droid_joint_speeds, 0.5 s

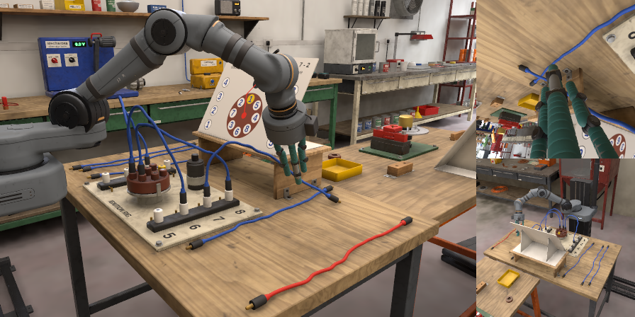R joints 10 38 46 73 16 66 12, 649 -305 122, 44 20 -87, -90 15 -42, 33. Torso joints 733. Base. Camera -46 -970 446, 58 76 -29, 79 -61 -1

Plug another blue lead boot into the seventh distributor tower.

[-0.28, 0.24, 0.12, -0.04, 0.32, -0.46, 1.21, 0.74, -0.002, 0.000, 0.000, 0.000]
